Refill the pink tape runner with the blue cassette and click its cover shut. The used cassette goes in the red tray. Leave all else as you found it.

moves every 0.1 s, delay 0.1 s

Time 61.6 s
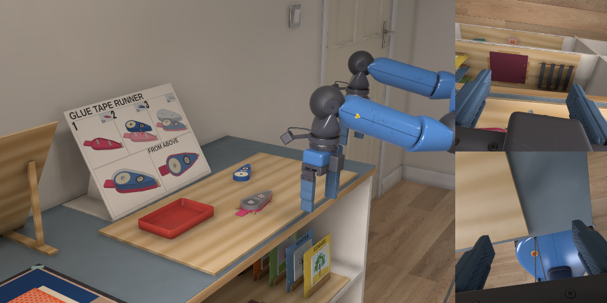C518 R592632675493600499564505577094e674586664 L550632557497600500437498423094e629594568

hold
B501503500
B504509500
B508519500
B512529499
B515537499
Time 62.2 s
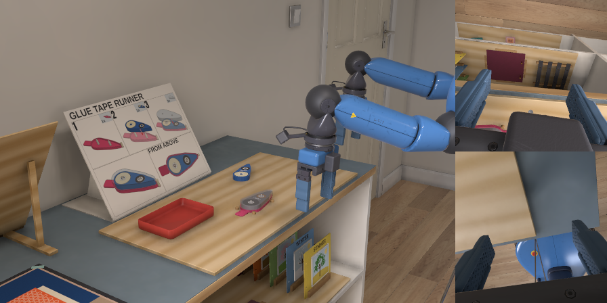C518 R587632673492600499564506577094e670586662 L546631555496600499437497423094e625594566

B518544499
B520550499
B522555499
B524558499
B525560499
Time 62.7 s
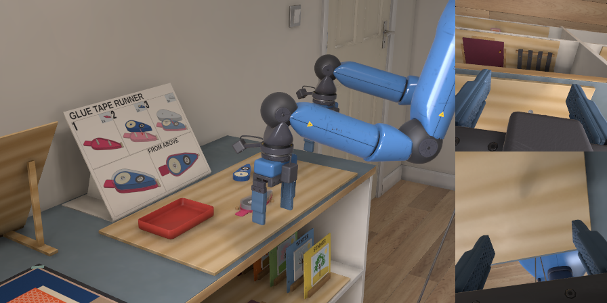C518 R562632658492600499564505577094e647586648 L520632540496600500436497423094e602594552

B525561498
B524561498
B524558499
L501499500 B522555499
B520550499
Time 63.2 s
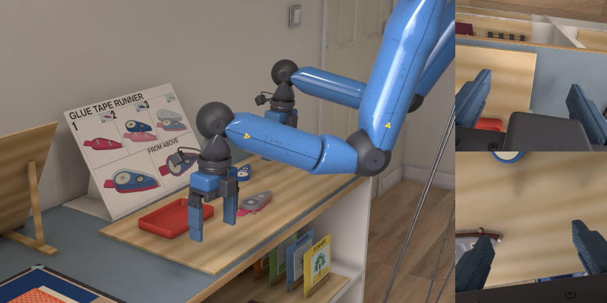C518 R531632640493600500564505576094e616586629 L488633522497600500436498423094e570594534

B518544499
B515535499
B511528499
B508519500
B504510500
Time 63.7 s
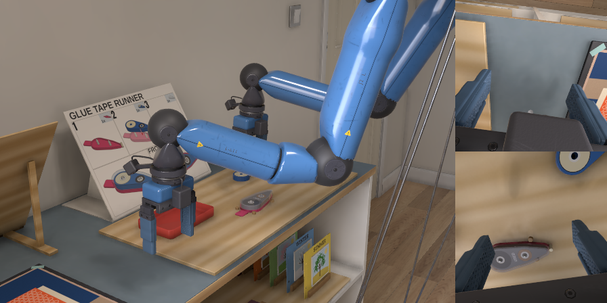C518 R511633629493600500565505576094e595586617 L468633511497600500436498424094e549594522

hold
hold
hold
hold
hold
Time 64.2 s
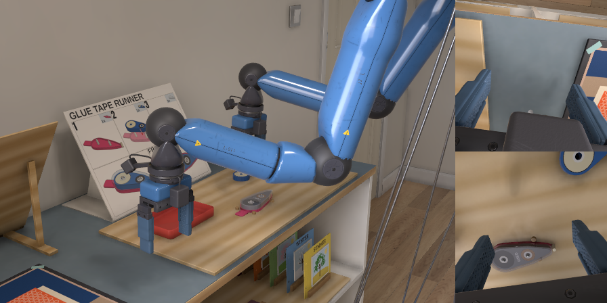C518 R511632628492600499565505576094e593586616 L468632511496600500436497424094e547594521

hold
hold
hold
hold
hold
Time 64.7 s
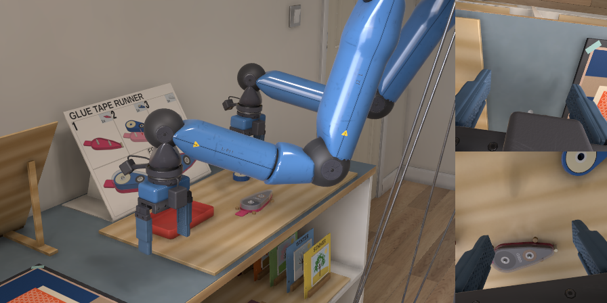C518 R511632628493600499565505576094e593586616 L468632510497600500436498424094e546594520

R500500498499510501500 L503500506500511501460
R500499496497521502500 L505501513499523501460
R501499494495532503500 L508501519499534502460
R501499493494539504500 L511501524499542502500
R502499492492542504500 L512501526498545503500
